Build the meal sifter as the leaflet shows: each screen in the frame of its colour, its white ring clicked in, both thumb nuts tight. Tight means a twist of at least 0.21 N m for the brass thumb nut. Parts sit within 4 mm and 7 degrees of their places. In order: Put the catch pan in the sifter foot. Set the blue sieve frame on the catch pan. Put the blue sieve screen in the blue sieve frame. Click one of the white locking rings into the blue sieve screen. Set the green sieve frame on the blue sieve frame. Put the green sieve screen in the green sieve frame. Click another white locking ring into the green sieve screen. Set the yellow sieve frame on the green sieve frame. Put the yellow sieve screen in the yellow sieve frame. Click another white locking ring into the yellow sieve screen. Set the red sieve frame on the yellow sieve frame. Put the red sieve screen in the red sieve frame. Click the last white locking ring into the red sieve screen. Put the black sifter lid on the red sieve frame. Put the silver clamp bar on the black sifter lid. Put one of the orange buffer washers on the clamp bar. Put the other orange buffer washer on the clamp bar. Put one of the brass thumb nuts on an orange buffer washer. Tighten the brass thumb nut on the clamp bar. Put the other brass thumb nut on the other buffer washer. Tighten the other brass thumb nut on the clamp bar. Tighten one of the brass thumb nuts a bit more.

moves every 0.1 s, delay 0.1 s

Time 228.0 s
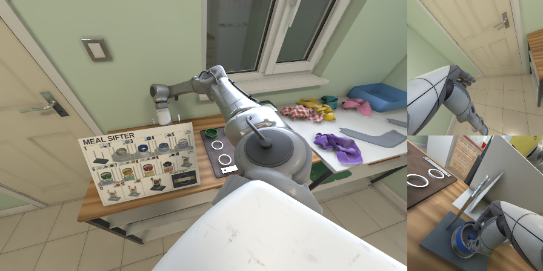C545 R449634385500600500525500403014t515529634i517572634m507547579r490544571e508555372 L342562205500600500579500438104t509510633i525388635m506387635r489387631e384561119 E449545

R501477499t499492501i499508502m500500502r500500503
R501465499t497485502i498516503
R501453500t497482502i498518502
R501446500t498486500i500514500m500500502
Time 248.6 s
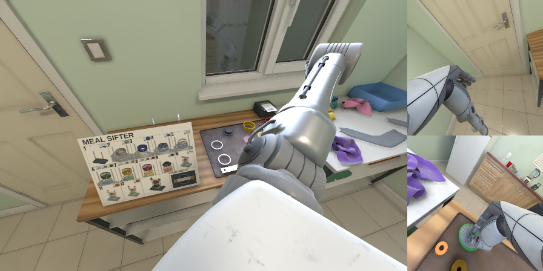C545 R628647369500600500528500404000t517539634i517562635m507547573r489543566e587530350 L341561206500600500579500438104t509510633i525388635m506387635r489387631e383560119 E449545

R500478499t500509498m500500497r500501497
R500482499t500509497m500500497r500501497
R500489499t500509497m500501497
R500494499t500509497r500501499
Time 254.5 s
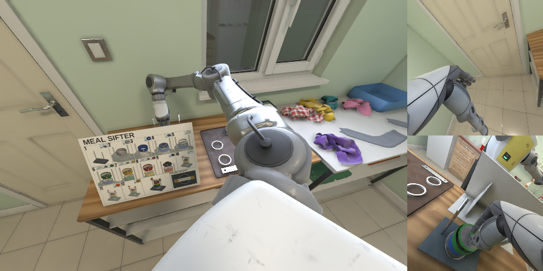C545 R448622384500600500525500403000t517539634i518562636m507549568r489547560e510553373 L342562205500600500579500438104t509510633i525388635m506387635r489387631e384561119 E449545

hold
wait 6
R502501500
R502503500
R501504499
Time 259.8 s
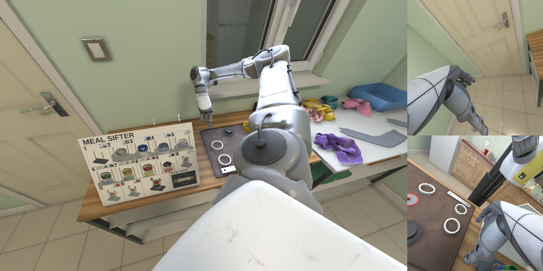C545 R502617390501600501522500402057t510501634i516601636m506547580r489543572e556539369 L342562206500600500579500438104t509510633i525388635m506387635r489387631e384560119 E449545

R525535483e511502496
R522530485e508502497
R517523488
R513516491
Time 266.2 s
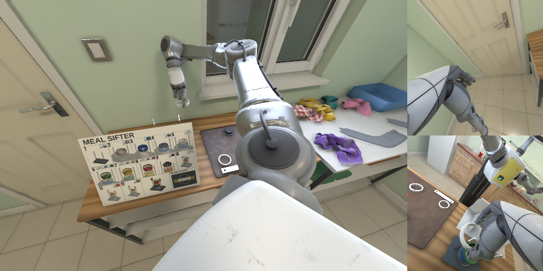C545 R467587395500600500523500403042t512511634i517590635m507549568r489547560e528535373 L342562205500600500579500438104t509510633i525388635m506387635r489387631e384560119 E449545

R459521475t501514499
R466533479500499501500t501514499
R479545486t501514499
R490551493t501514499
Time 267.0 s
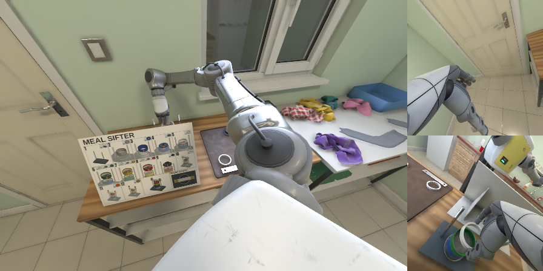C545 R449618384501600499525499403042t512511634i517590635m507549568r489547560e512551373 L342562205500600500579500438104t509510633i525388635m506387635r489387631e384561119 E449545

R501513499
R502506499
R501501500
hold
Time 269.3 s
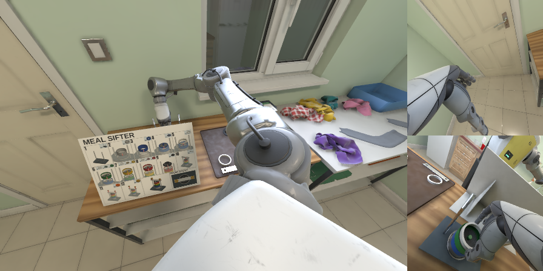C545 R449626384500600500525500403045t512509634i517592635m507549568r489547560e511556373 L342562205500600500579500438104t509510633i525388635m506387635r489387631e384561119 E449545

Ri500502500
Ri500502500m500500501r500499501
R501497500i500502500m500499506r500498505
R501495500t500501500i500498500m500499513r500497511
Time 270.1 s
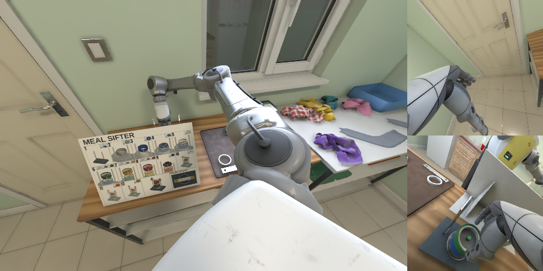C545 R449624384500600500525500403042t512511634i517590635m507547580r489544571e511555373 L342562205500600500579500438104t509510633i525388635m506387635r489387631e384561119 E449545

Rt501505500i500492500
Rt502509500
Rt502508500i500495500
Rt500498500i500499500
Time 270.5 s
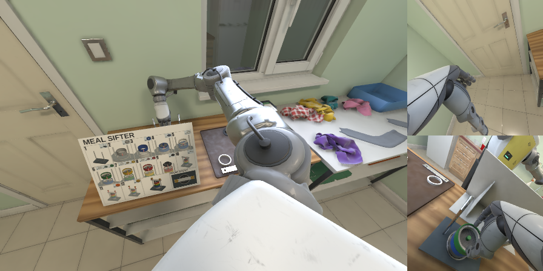C545 R449624384500600500525500403032t513517634i517582636m507547580r489544571e511555373 L342562205500600500579500438104t509510633i525388635m506387635r489387631e384561119 E449545

Rt499500500i500494499m500500499r500500499
Rt500498500i500499500m500500501r500499500
Rt501504500i500497500m500500501
Rt501505500m500500501r500500501
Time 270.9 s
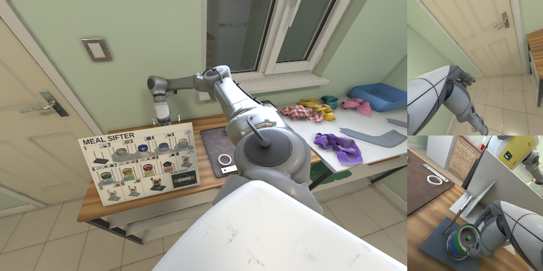C545 R449624384500600500525500403028t513519634i517578635m507547580r489544571e511555373 L342562205500600500579500438104t509510633i525388635m506387635r489387631e384561119 E449545

Rt500503500i500497500m500500499r500501500
Rt500507499i500492499m500500497r500501498
Rt500501500i499500500m500500499r500500499
Rm500500501r500500501
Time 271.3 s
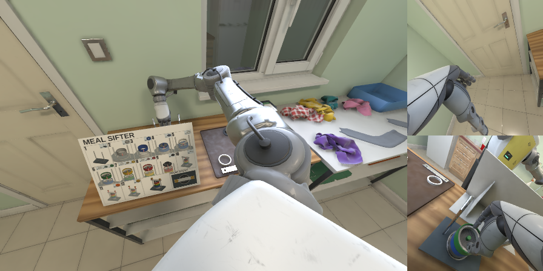C545 R449624384500600500525500403022t514523634i517576635m507547579r489544571e511555373 L342562205500600500579500438104t509510633i525388635m506387635r489387631e384561119 E449545

R501503500r500500501
R501507500r500500501e494502499
R501508499
R501506499
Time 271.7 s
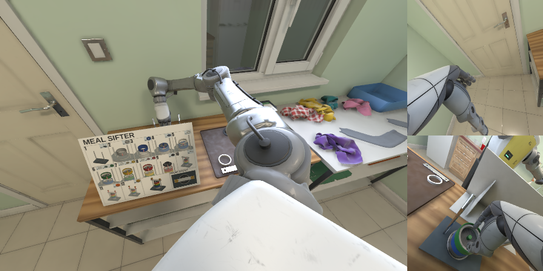C545 R449626385500600500525500403022t514524634i516577635m507547580r489544571e511555372 L342562205500600500579500438104t509510633i525388635m506387635r489387631e384561119 E449545

R501504499
R501503499
hold
hold
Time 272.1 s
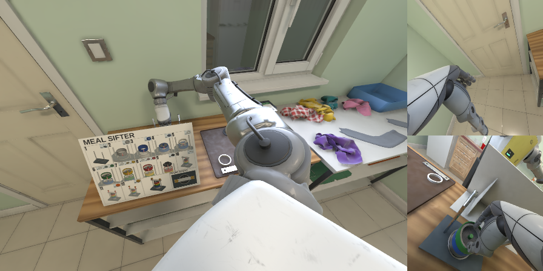C545 R448628385500600500525500403022t514524634i516577635m507547580r489544572e510556373 L342562205500600500579500438104t509510633i525388635m506387635r489387631e384561119 E449545

R501501500t500501500i500499500
R501500500t501504500i500495500
R501497500
R502492499t501504500
R502484499t500501500
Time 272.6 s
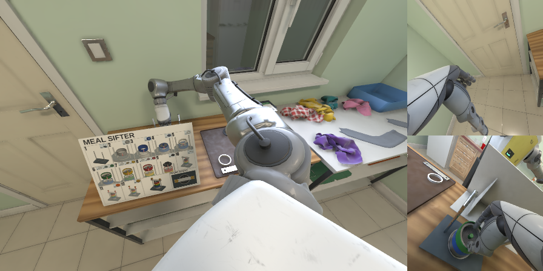C545 R448628385500600500525500403018t515526634i516574635m507547580r489544572e510556372 L342562205500600500579500438104t509510633i525388635m506387635r489387631e384561119 E449545

R501475499t500502500i500497499r500500499
R501461499t499494501i500505501
R501449499t496480501i499520501
R505443501500499500500t495471500i499531501r500500501
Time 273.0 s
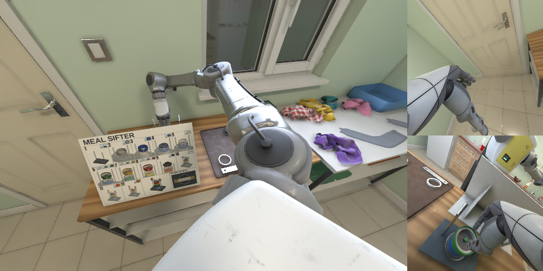C545 R449617384500600500525500403016t515527634i516572635m507547580r489544571e512551373 L342562205500600500579500438104t509510633i525388635m506387635r489387631e384561119 E449545

R510444502500497500500t496476499i500526499r500500501
R522450505500495500500
R535460509499492499500
R548476510499488499500e526479499
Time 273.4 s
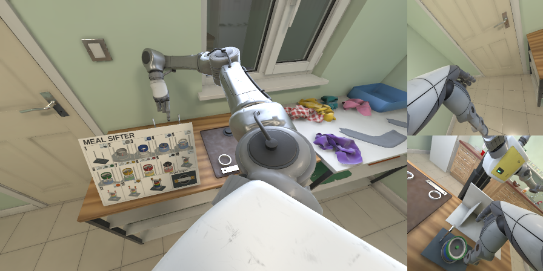C545 R453594386499600501529501404060t510499634i516603636m507547580r489544572e518539373 L342562205500600500579500438104t509510633i525388635m506387635r489387631e385561119 E449545

R555490510500486499500e534479497
R557502505500485499500e538486496
R557511499499485499500
R556518495499485499500
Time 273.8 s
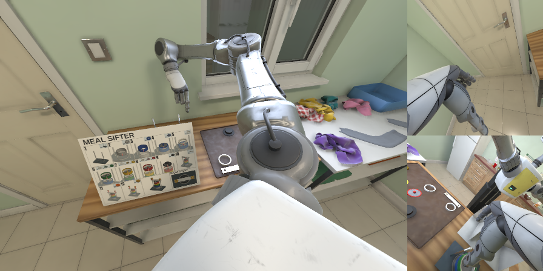C545 R474588389499600501547501412062t510498634i516604635m507547580r489544572e533531372 L342562205500600500579500438104t509510633i525388635m506387635r489387631e384561119 E449545

R555522492500485499500
R553524490500484499500
R553524490499484499500
R553524490499485500500
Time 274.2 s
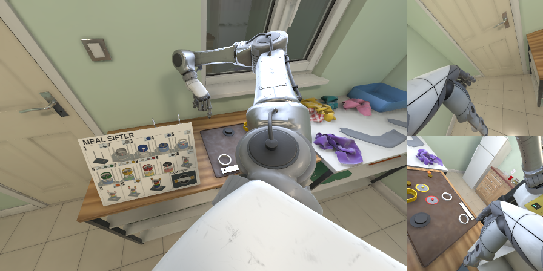C545 R497597387500600501565501424062t510498634i516604635m507547580r489544572e551529369 L342562205500600500579500438104t509510633i525388635m506387635r489387631e384560119 E449545

R553523491499485500500
R553523495500485499500
R552524500500484499500
R550524508500484500500
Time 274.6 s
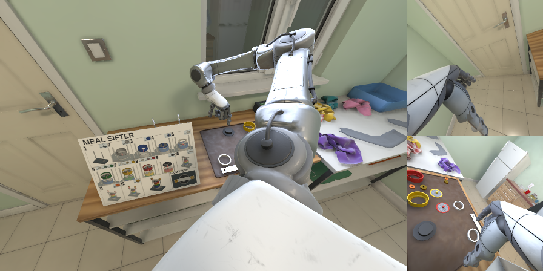C545 R519607384500600500581500441062t510498634i516604635m507547580r489544572e566527363 L341562206500600500579500438104t509510633i525388635m506387635r489387631e384560119 E449545

R548524517500484500500
R545524525500485499500
R542523530500485499500
R541523533501485500500
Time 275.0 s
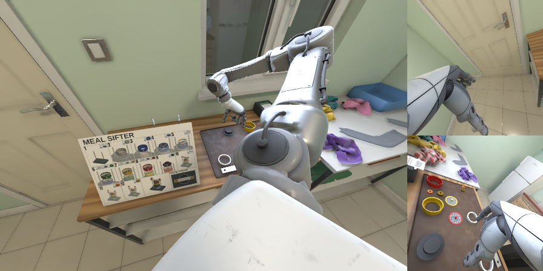C545 R539618391500600499592500462062t510498634i516604635m507547580r489544572e574526358 L341562206500600500579500438104t509510633i525388635m506387635r489387631e384560119 E449545

R540522534501485500500
R540523534501485500500
R539522533502485500500
R535520530502486500500
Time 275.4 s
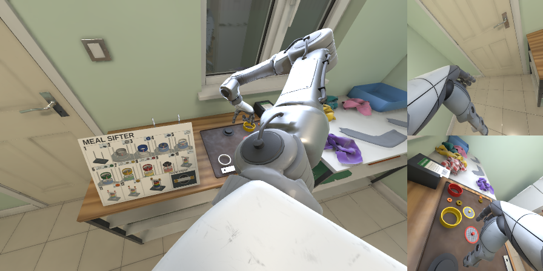C545 R556628405500600498599500483062t510498634i516605635m507547580r489544572e575528358 L341562206500600500579500438104t509510633i525388635m506387635r489387631e384560119 E449545

R530516526502488500500
R523512520502491500500
R516508514502494500500
R509505508501497500500
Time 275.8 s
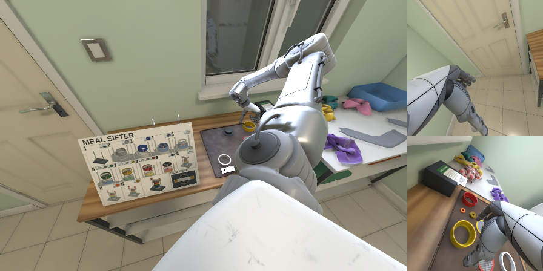C545 R569636416500600499600500501062t510498634i516605635m507547580r489544572e575531358 L341562206500600500579500438104t509510633i525388635m506387635r489387631e384560119 E449545

R504502504501498500500
R501500501
hold
hold
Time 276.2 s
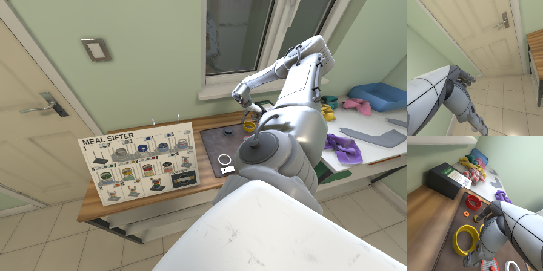C545 R572638419500600499600500504062t510498634i516605635m507547580r489544572e575532359 L341562206500600500579500438104t509510633i525388635m506387635r489387631e384560119 E449545

hold
hold
R499499499
hold
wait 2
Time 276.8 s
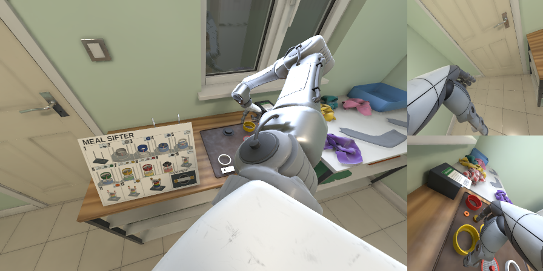C545 R572638419500600500600500504062t510498634i516605635m507547580r489544572e575532359 L341562206500600500579500438104t509510633i525388635m506387635r489387631e384560119 E449545

R500508499
R500517499
R500519499e490508507
R501515499e491506506
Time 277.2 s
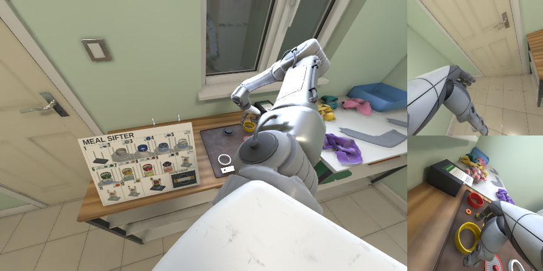C545 R571643419500600500600500504062t510498634i516605635m507547580r489544572e574534360 L341562206500600500579500438104t509510633i525388635m506387635r489387631e384560119 E449545

R500509499e495506504
R501505498
hold
hold
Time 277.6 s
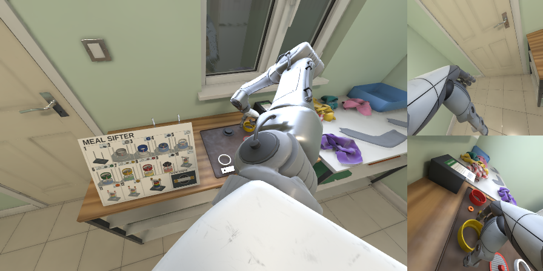C545 R572647419500600500600500504062t510498634i516605635m507547580r489544572e572536362 L341562206500600500579500438104t509510633i525388635m506387635r489387631e384561119 E449545

R500499499t500501500i500498500
Rt501504500i500495500
Ri500495500
Rt501504500i500495500
Rt501504500i500495500
Rt501504500i500495500
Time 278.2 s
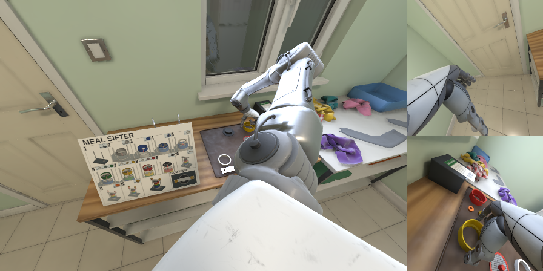C545 R571647419500600500600500504054t511502634i516598635m507547580r489544572e571536362 L341562206500600500579500438104t509510633i525388635m506387635r489387631e384561119 E449545

Rt501505500i500495500
Rt501505500i500495500
R500498499t500502500i500497500
R500495499t500507500i500492500m500500498r500500498
R500491499t500513500i501486500m500500496r500500497
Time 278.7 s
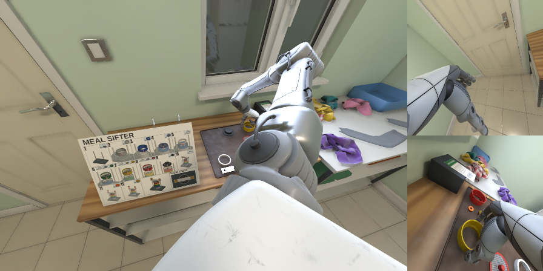C545 R571647419500600500600500504049t511505634i516595635m507547580r489544572e572536361 L341562206500600500579500438104t509510633i525388635m506387635r489387631e384560119 E449545

R500484499t500515500i501485500r500500497
R500479499t501517500i501484500m500500497r500500497
R501478499t501517499m500500497r500500497
R500481499t501516499m500500497r500500497
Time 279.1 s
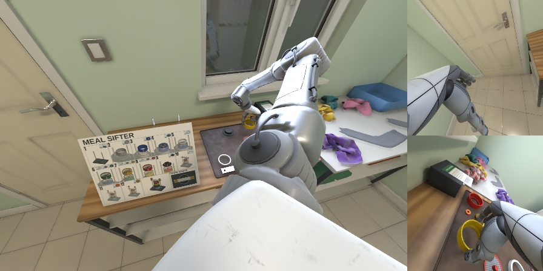C545 R571640419500600500600500504048t511507634i516593636m507547576r489544568e574533360 L341562206500600500579500438104t509510633i525388635m506387635r489387631e384561119 E449545

R500488499t501516499i501484499m500500497r500500497
R501494499t500516500m500500497r500501497
Rt500516500m500500497r500501497
Rt501516500m500500497r500501497
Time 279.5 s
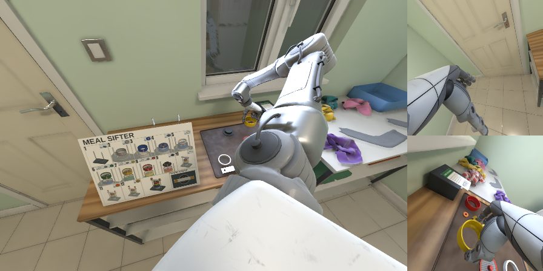C545 R571636419500600500600500504048t511506634i517593636m507547572r489544564e575530358 L341562206500600500579500438104t509510633i525388635m506387635r489387631e384561119 E449545

Rt501516499m500500497
Rt501516499i501485499m500501498r500501498
R500499499t501516499m500501498
Rt501516499m500501499r500502499
R495496494500502500500t500516499
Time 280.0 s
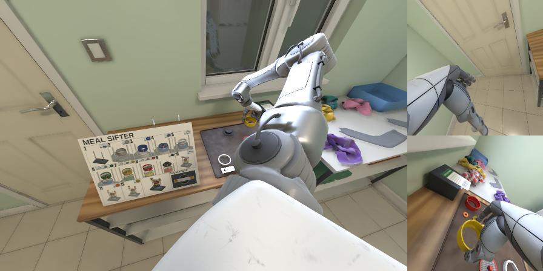C545 R571636419500600500600500504048t511506634i517593636m507548568r489546561e575530358 L341562206500600500579500438104t509510633i525388635m506387635r489387631e384561119 E449545

R486490486500506500500t500516500
R476483478500509500500t500516500
R467478471500512500500t500516500
R463476466500514500500t501517499
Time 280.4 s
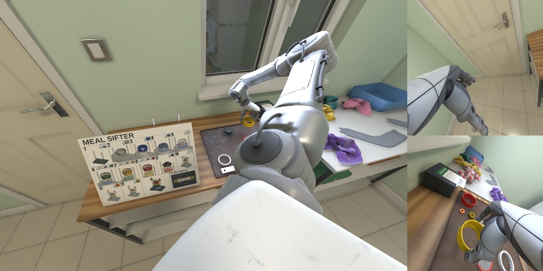C545 R566632414500600500600500497048t511506634i517593635m507548568r489547560e576529357 L341562206500600500579500438104t509510633i525388635m506387635r489387631e383560119 E449545

R461475465500515500500t501517499
R461475465499516500500t501517499
R461475465499516501500t500516499
R460475466499515501500t500516499
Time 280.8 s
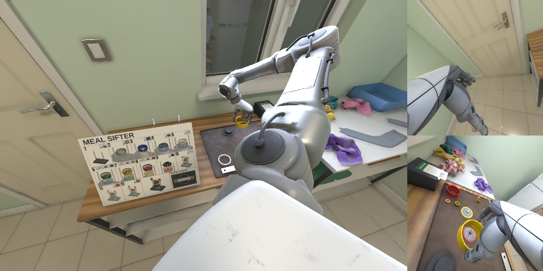C545 R550622400501600501597500476048t511507634i517593635m507548568r489547560e576526357 L341562206500600500579500438104t509510633i525388635m506387635r489387631e384560119 E449545

R460475467498515500500t500516499
R457475472498516500500t500516500
R454474479499516500500t500516500
R451474487499516501500t501516500e474504515
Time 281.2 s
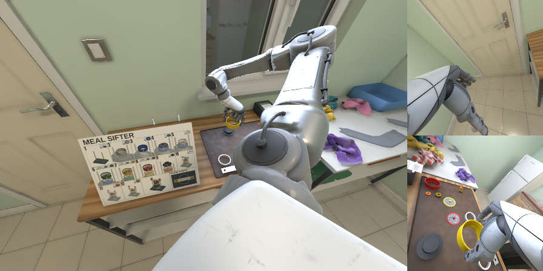C545 R533612387500600501589500455048t511507634i517593635m507548568r489547560e573526358 L341562206500600500579500438104t509510633i525388635m506387635r489387631e384560119 E449545

R450475495499516501500t501516499
R449475502499516500500t501516499
R449475506499515500500t501516499
R449476508500515501500t501516499
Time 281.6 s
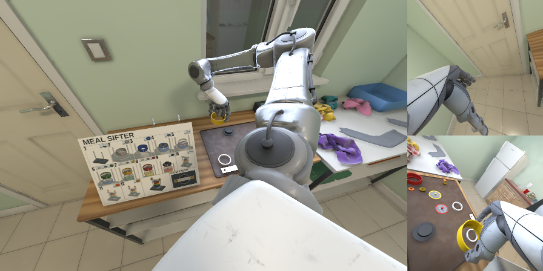C545 R512601384501600500576500436048t511507634i517593635m507548568r489547560e562528365 L341562206500600500579500438104t509510633i525388635m506387635r489387631e384560119 E449545

R449475508500515501500t501516499
R449476507500515501500t501516500
R449477507500515501500t501516500e456498509
R448480505501515500500t501516500e452494507
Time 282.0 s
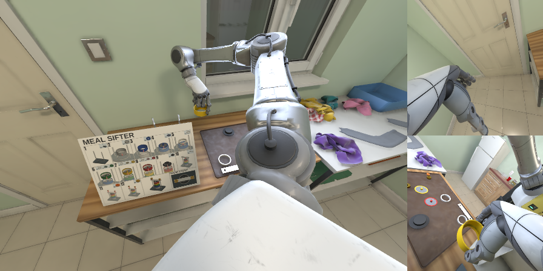C545 R491591388500600499561499420048t511507634i517593635m507548568r489547560e546530370 L342562206500600500579500438104t509510633i525388635m506387635r489387631e384560119 E449545

R446484502501515500500t501516499e452498505
R445491497501515501500t501516499
R445500492501514501500t501516499
R450512489501513501500t501516499
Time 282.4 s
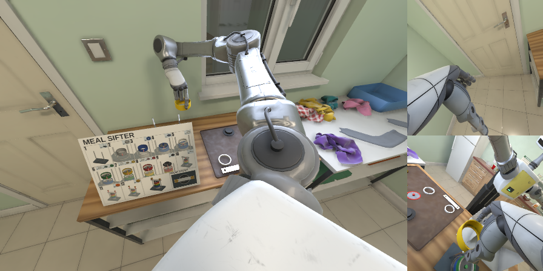C545 R468585389501600499542499409048t511507634i517593635m507548568r489547560e527530372 L342562206500600500579500438104t509510633i525388635m506387635r489387631e384560119 E449545

R459528489500511501500t501516500
R472542491500508501500t501516500
R485551495t501516500
R495552498t501516499
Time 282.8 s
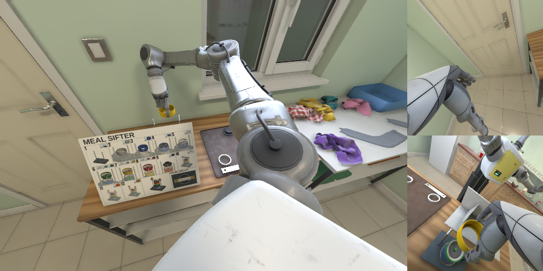C545 R450595385501600499527499404048t511507634i517593635m507548568r489547560e514537373 L342562205500600500579500438104t509510633i525388635m506387635r489387631e384560119 E449545

R500547499501501502500t501516499
R501538499t501516499
R501527499t501516499
R501518499t501516500
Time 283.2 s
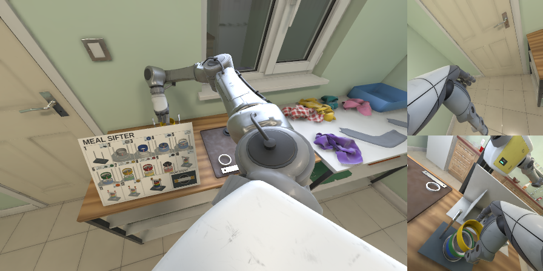C545 R449615384500600500525500403048t511507634i517593635m507548568r489547560e512547373 L342562205500600500579500438104t509510633i525388635m506387635r489387631e384561119 E449545

R501509499t501516500
R501504500t501516500
Rt501516499
Rt501516499
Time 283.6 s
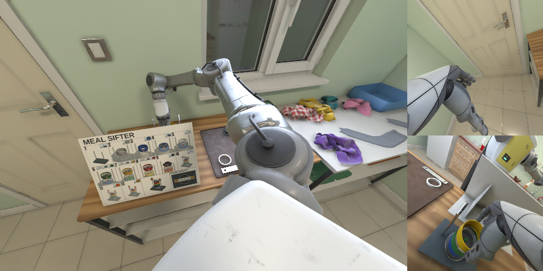C545 R449620384500600500525500403048t511507634i517593635m507548568r489547560e511550373 L342562205500600500579500438104t509510633i525388635m506387635r489387631e384560119 E449545

Rt501516499
Rt501516499
Rt501516500
Rt501516500
R502499499t501516500
Rt501516499
Rt501516499
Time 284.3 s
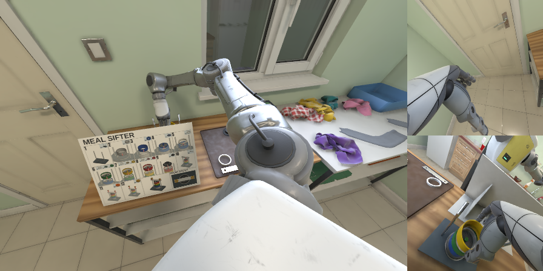C545 R449620384500600500525500403048t511507634i517593635m507548568r489547560e512550373 L342562205500600500579500438104t509510633i525388635m506387635r489387631e384560119 E449545

Rt501516499
Rt501516499
Rt501516500
Rt501516500
Rt501516500
Rt501516499
Rt501516499
Rt501516499
R501501499t501516500
R500503499t501516500
R500504499t501516500
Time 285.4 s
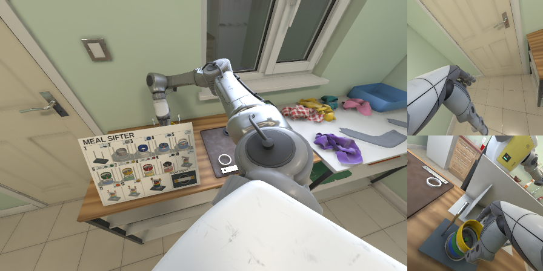C545 R449621384500600500525500403048t511507634i517593635m507548568r489547560e512550373 L342562205500600500579500438104t509510633i525388635m506387635r489387631e384560119 E449545

R501504500t501516499i500485499
R501504500t501516499
R501504499t501516499
R501504499t501516500
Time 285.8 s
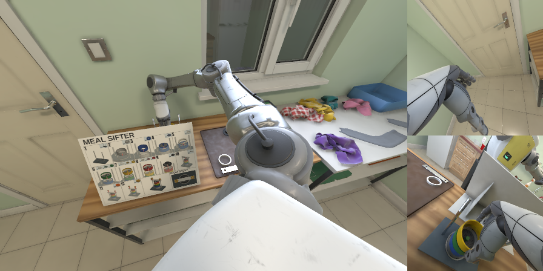C545 R448623384500600500525500403048t511507634i516593635m507548568r489547560e511551373 L342562205500600500579500438104t509510633i525388635m506387635r489387631e384560119 E449545

R502503499t501516500
R502502499t501516500
Rt501516500
Rt501517500
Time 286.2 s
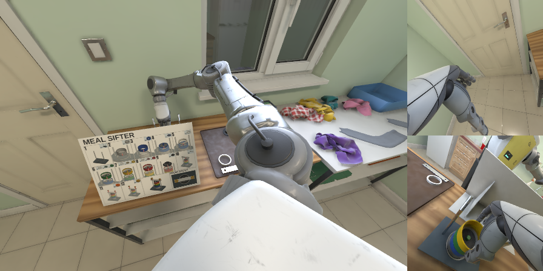C545 R449624384500600500525500403048t511506634i516592635m507548568r489547560e511552373 L342562205500600500579500438104t509510633i525388635m506387635r489387631e384560119 E449545

Rt501517500
Rt501513500i501488500
Rt500505500i500496500
Rt500499500i500501500
hold
Rt500499500
Ri500501500
Rt500498500i500503500
Rt499494500i500508500m500499503r500499503
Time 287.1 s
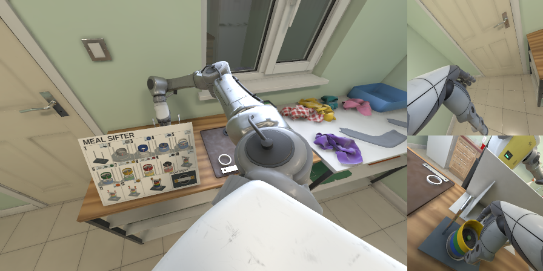C545 R449625384500600500525500403052t511504634i516595635m507548568r489547560e511552373 L342562205500600500579500438104t509510633i525388635m506387635r489387631e384560119 E449545

Rm500499506r500499505
Rt499497500m500500506r500499506
Rt500501500m500500507r500499506
R501496500m500500506r500499505
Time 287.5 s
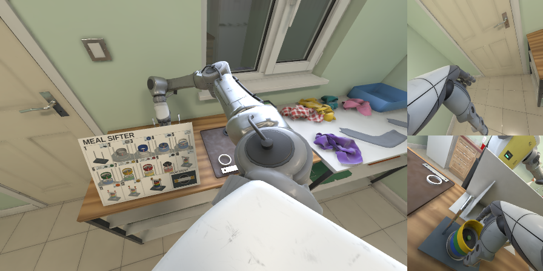C545 R449625384500600500525500403061t510498634i516602635m507548574r489546566e511552373 L342562205500600500579500438104t509510633i525388635m506387635r489387631e384560119 E449545

R501493500m500499505r500498504
R501484499m500500503
R501475499t500501500i501498500r500499502
R501461500t501504500i501494500e499479500 Le499499501
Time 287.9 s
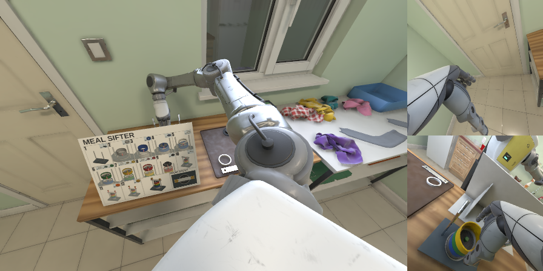C545 R449620384500600500525500403059t510500634i516602635m507547580r489544571e512550373 L342562205500600500579500438104t509510633i525388635m506387635r489387631e384560119 E449545

R502451500t501507500i500491500
R508447500t502510500i500490500
R516449501t502511500i500489500
R529457503t502511500i500489500
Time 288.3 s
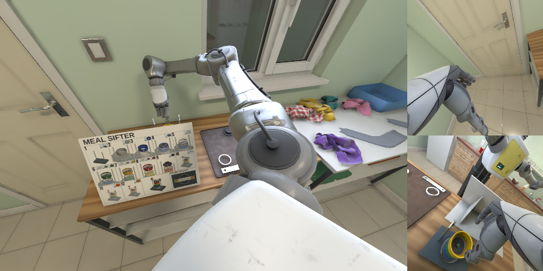C545 R451600384499600501525501403045t512508634i516592635m507547580r489544572e515540373 L342562205500600500579500438104t509510633i525388635m506387635r489387631e384561119 E449545

R541469504499499499500t502510500i500489500
R550481505t502509500i500489500
R554490505t501508500i500489500
R556498506t501507500i500490500
